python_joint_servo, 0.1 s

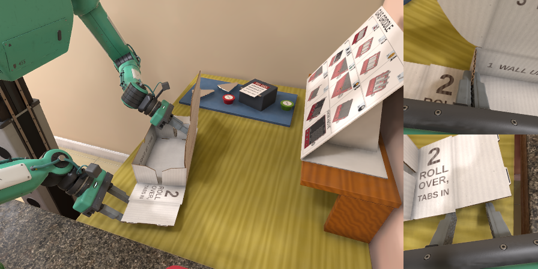R joints 40 59 -94 123 -9 -55 89, 457 -227 22, 69 16 -71, 20 -98 -2, 46. L joints 9 27 -54 116 -27 -74 74, 509 123 47, 81 8 -58, 17 -98 9, 2. Torso joints 813. Base. Camera 772 -600 617, -21 76 -61, 96 27 0
right.servo_j([0.707, 1.032, -1.646, 2.147, -0.165, -0.963, 1.553])
right.gripper.move(0.046)
left.servo_j([0.156, 0.468, -0.935, 2.018, -0.464, -1.298, 1.296])
left.gripper.move(0.002)
torso.move(0.813)
base.move(0.000, 0.000, 0.000)

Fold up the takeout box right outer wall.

right.servo_j([0.719, 1.064, -1.642, 2.133, -0.154, -0.793, 1.552])
left.servo_j([0.162, 0.452, -0.959, 1.994, -0.510, -1.322, 1.285])
left.gripper.move(0.000)
torso.move(0.812)
